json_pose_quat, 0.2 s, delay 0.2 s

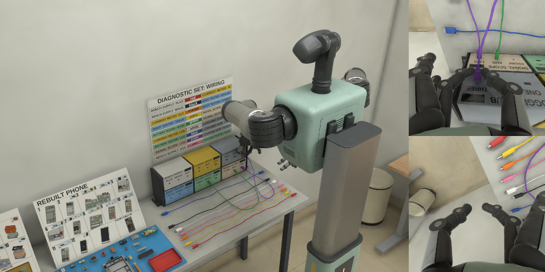R 354 -291 124, 16 -7 -98, 42 91 0, 18, tips 0 -19 145, 23 101 130, 0 17 146, -23 100 131. L 582 -121 140, 17 -7 -98, 8 100 -6, 9, tips 0 16 144, 23 -78 145, 0 -11 146, -23 -78 145. Base. Camera -779 1056 1299, 72 -48 -50, -57 -82 -3
{"right": {"position": [0.354, -0.291, 0.124], "rotation": [0.087, 0.213, 0.973, -0.018], "gripper": 0.018, "thumb": [0.000, -0.019, 0.145], "index": [0.023, 0.101, 0.130], "middle": [0.000, 0.017, 0.146], "ring": [-0.023, 0.100, 0.131]}, "left": {"position": [0.582, -0.121, 0.140], "rotation": [0.089, 0.035, 0.995, -0.032], "gripper": 0.009, "thumb": [0.000, 0.016, 0.144], "index": [0.023, -0.078, 0.145], "middle": [0.000, -0.011, 0.146], "ring": [-0.023, -0.078, 0.145]}, "base": [0.000, 0.000, 0.000]}

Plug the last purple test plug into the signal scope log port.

{"right": {"position": [0.355, -0.291, 0.123], "rotation": [0.086, 0.213, 0.973, -0.018], "gripper": 0.019, "index": [0.023, 0.103, 0.129], "ring": [-0.023, 0.103, 0.129]}, "left": {"position": [0.593, -0.123, 0.141], "rotation": [0.093, 0.038, 0.994, -0.033], "gripper": 0.000, "thumb": [0.000, -0.012, 0.130], "middle": [0.000, 0.031, 0.115]}}
